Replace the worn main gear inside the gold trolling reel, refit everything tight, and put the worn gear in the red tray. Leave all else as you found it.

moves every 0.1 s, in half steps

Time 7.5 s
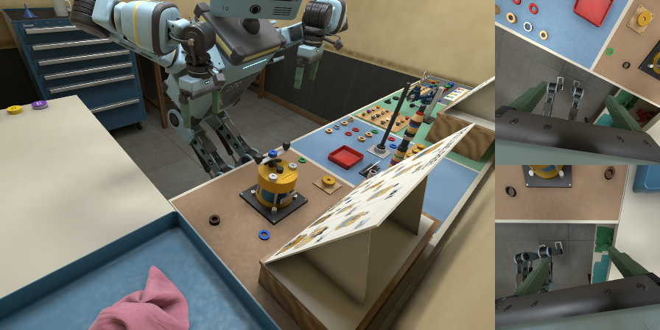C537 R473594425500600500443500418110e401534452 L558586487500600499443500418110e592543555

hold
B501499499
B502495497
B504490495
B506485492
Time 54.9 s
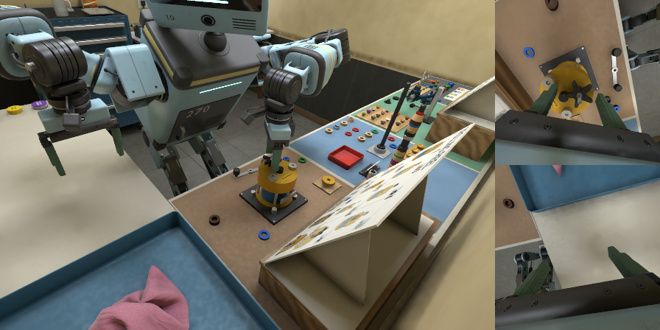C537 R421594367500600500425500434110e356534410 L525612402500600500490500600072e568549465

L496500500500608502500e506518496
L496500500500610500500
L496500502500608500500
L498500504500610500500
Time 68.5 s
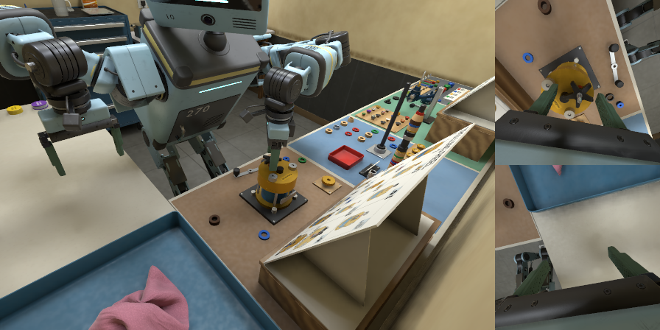C537 R421594367500600500425500434110e356534410 L525611402500600500511500599072e569551465

L496500502500608500500e504514498
L498500502500608500500
L498500504500610500500
L498500504500610502500
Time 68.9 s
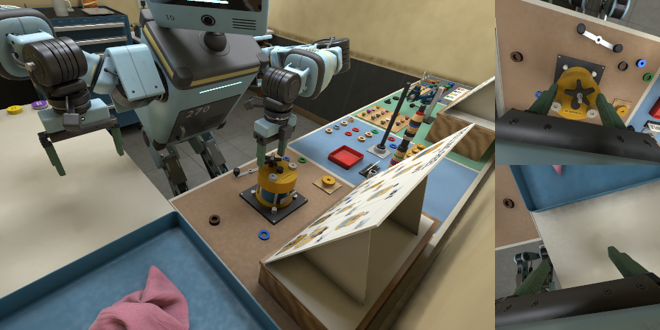C537 R421594367500600500425500434110e356534410 L524611402500600500574500567072e570555464

L498500504500610502500
L500500504500610500500
L500500504500608500500e502510498
L500500504500610500500
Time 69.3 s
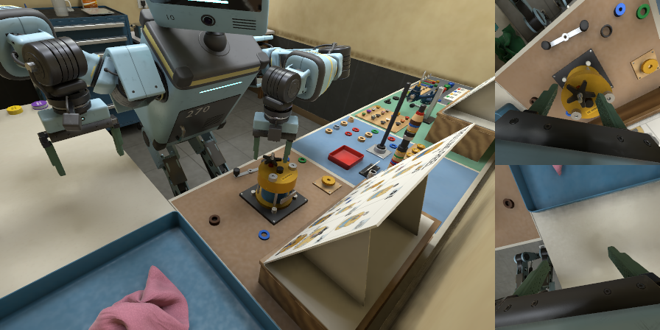C537 R421594367500600500425500434110e356534410 L524611403500600500598500479072e571559464

L502500502498610500500
L504502502500610500500
L504500502500610500500
L504500502500608500500e504506502
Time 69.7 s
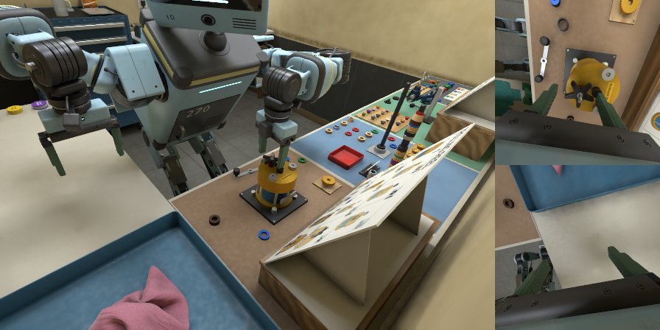C537 R421594367500600500425500434110e356534410 L524612404500600500558500419072e572563464

L504500502500608500500
L504500500500610500500
L504502498500610500500
L504500498500610500500
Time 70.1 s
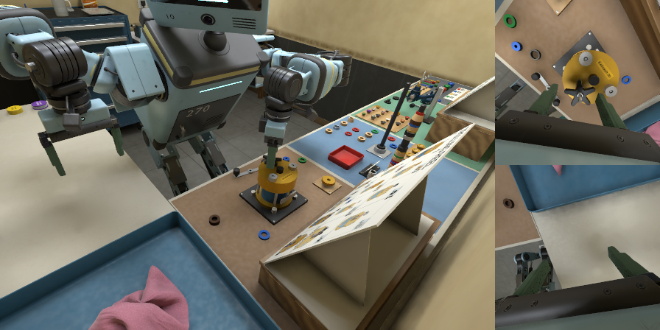C537 R421595367500600500425500434110e356534410 L525612404500600500469500405072e573565464

L504500498500610500500
L504500496500610500500
L502500496500610500500
L500500498500606500466e498500498
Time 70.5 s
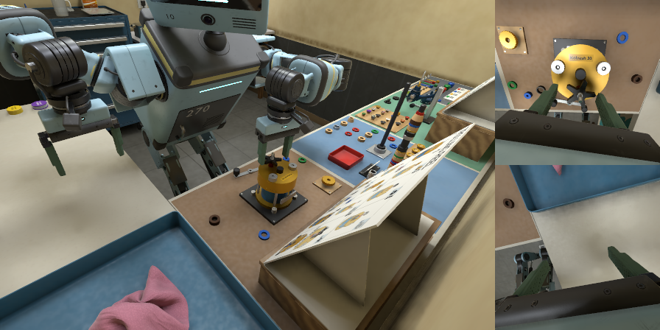C537 R421594367500600500425500434110e356534410 L526612403500600500409500459072e573568464

L500500498500572500500
L500500498500528500500
hold
L500500500500498500500
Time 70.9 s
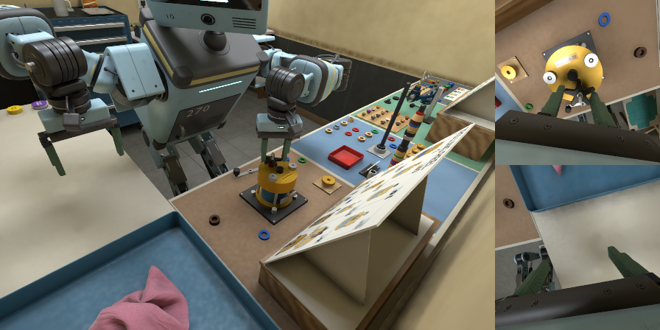C537 R421594367500600500425500434110e356534410 L526611403500600500400500491048e573567463

L500500502500464500500
L500500504500422500500
L498500504502400500500
L498500504502396500500
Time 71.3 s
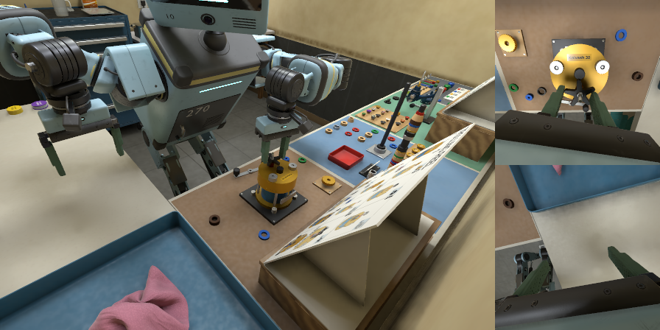C537 R421594367500600500425500434110e356534410 L526611403500600500416500445048e573567464

L498500504500396500500
L498500502500396500500
L496500502502396500500
L496500502500396500500e498484500
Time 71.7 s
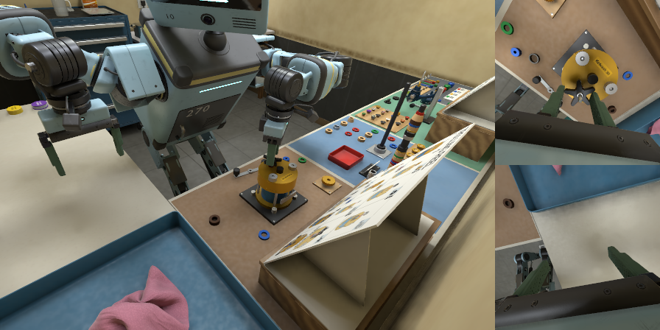C537 R421594367500600500425500434110e356534410 L525611404500600500481500402048e573565464

L496500500500396500500
L496500500502396500500
L496500500500394500500
L496500500500396500500
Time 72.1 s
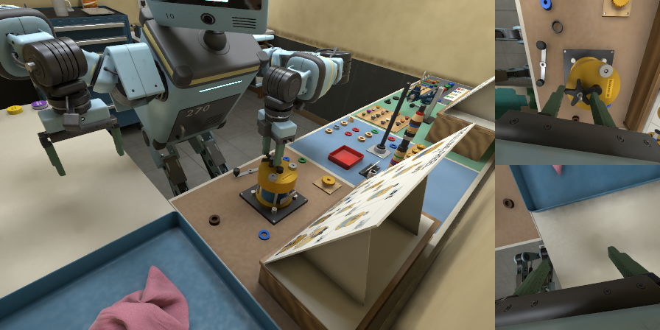C537 R421595367500600500425500434110e356534410 L524611404500600499557499418048e573562464

L498500498502396500500e492482498
L498500498502396500500
L498500498500396500500
L498500498500396500500
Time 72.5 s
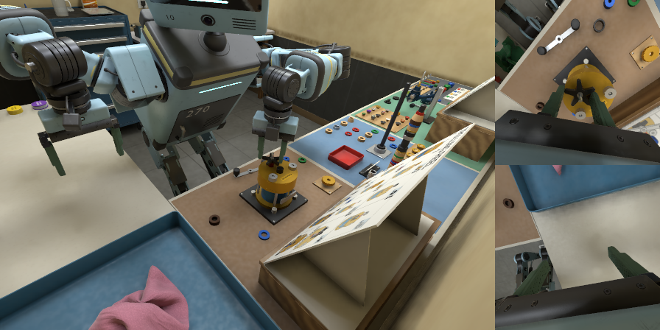C537 R421594367500600500425500434110e356534410 L524611403500600499599500483048e571559464

L500500498502396500500
L500500498500396500500
L500500498500396500500e494476504
L502500498500396502500
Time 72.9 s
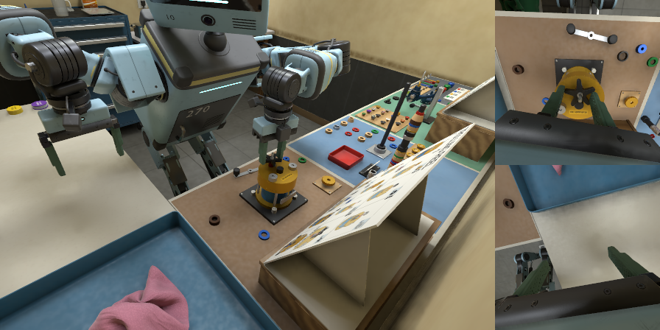C537 R421595367500600500425500434110e356534410 L524611402500600500581500558048e570555464

L502500498500396500500
L502500500500396500500
L502498500500394502500
L502496500500394500500
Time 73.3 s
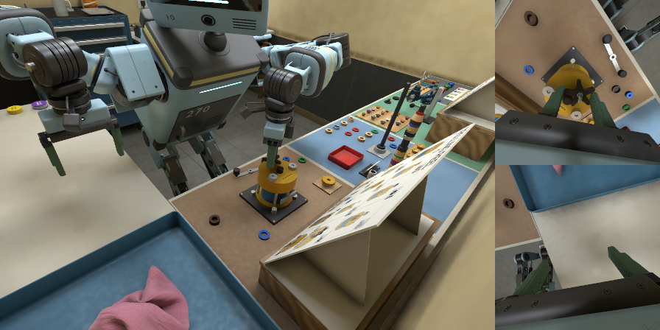C537 R421595367500600500425500434110e356534410 L525611402500600500525500597048e569551465

L502494502500396500500
L502492502500400500500
L500492502500432500500
L500492500500472500500
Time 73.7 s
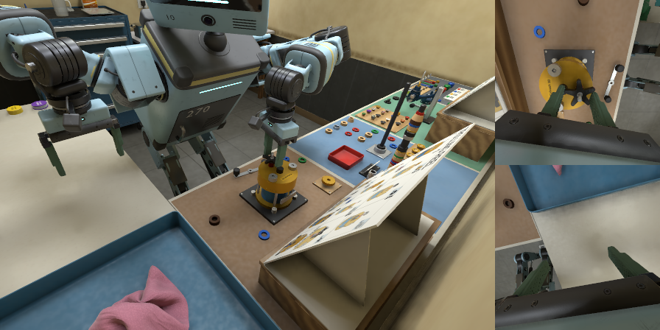C537 R421594367500600500425500434110e356534410 L526611402500600500449500586048e568547466

hold
hold
L498482500
L498462502
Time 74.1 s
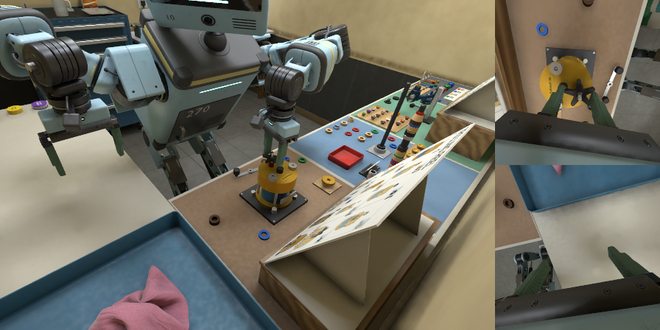C537 R421595367500600500425500434110e356534410 L526609402500600500447500585048e568546466

L500450502500504500500
L506452504500508500500
L521474519500518500500
L536506534500534500500
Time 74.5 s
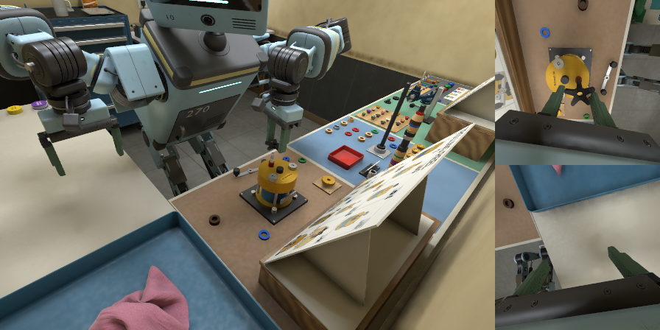C537 R421595367500600500425500434110e356534410 L527600404500600500453500588048e569543469

L550536547500558500500e552520545
L557558555500580500500
L559568557502594500500
L555572555502600500500
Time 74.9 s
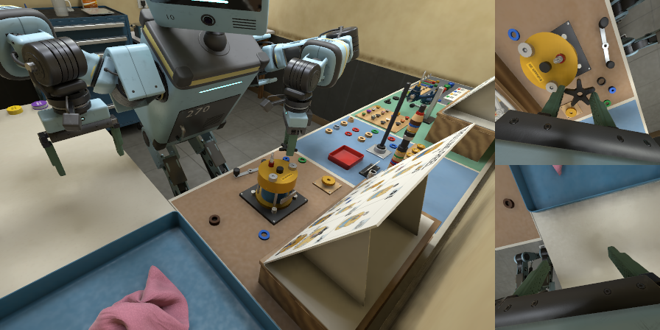C537 R421594367500600500425500434110e356534410 L539611415500600500508500600048e581551480

L554576551500604500500
L552578549500604500500e541550552
L548582546500596500500
L542584542500584500500
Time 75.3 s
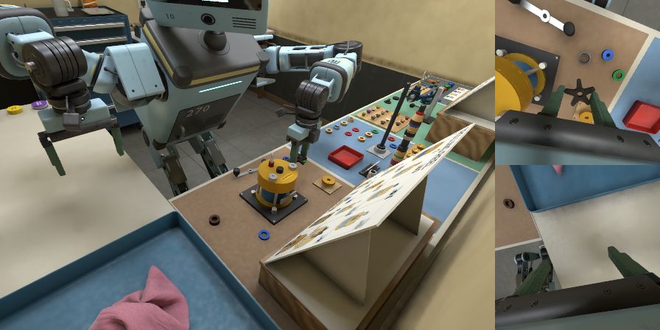C537 R421594367500600500425500434110e356534410 L550626425500600500570500572048e591563491

L531574530500562500500
L519558517500540500500
L508542508500518500500
L502530502
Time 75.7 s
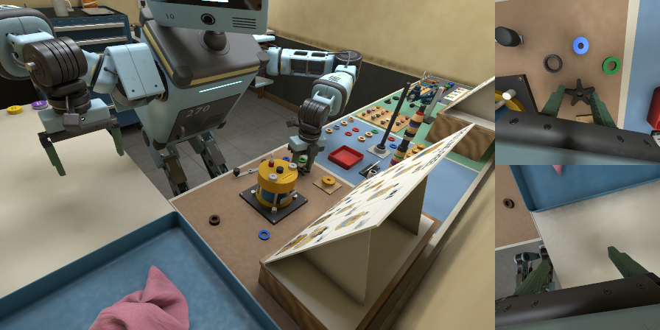C537 R421595367500600500425500434110e356534410 L555642431500600500593500537048e594571496

L500514500
L500504500500500500500
hold
hold
L500500500
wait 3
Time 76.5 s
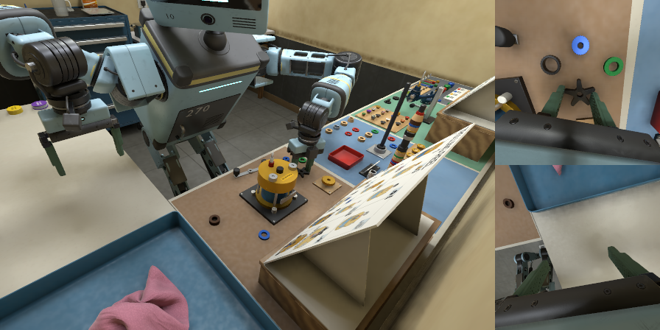C537 R421594367500600500425500434110e356534410 L555644431500600500593500537048e594572496

L500500500500500500514
hold
hold
hold
L500494500
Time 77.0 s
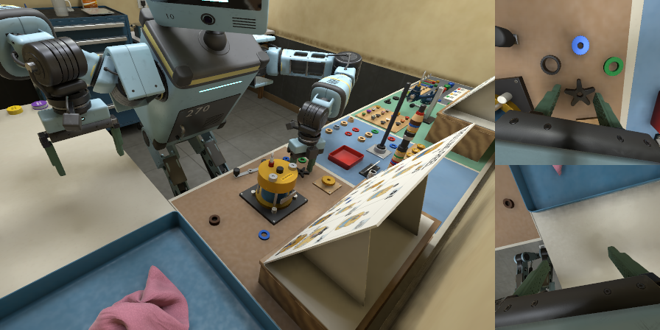C537 R421594367500600500425500434110e356534410 L555644431500600500593500537062e594572496

L500478500500504500500
L498460498500520500497
L496446492500552500500
L493440488500580500494
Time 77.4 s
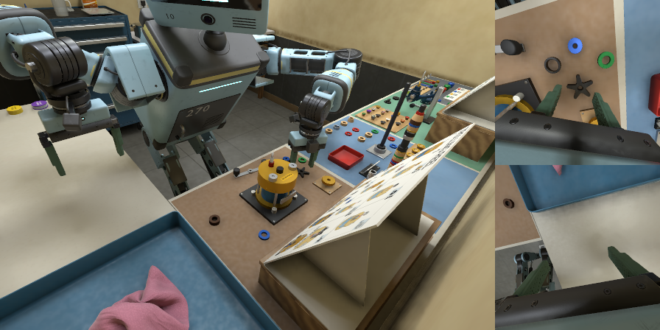C537 R421594367500600500425500434110e356534410 L555638431500600500597500526059e594569496

L491442482500596500500e491474484
L489450477500602500496e489476481
L489456477500604500500e489482479
L487460477500606500496e489490477
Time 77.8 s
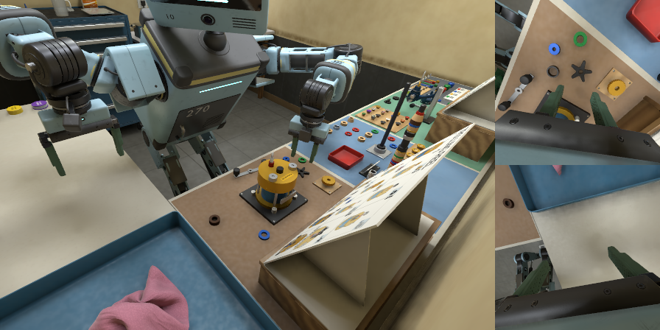C537 R421595367500600500425500434110e356534410 L553625426500600500584500446051e592564492

L487462475500604500500e487488475
L487464475500604500496
L487466473500606500500
L485470473500604500497
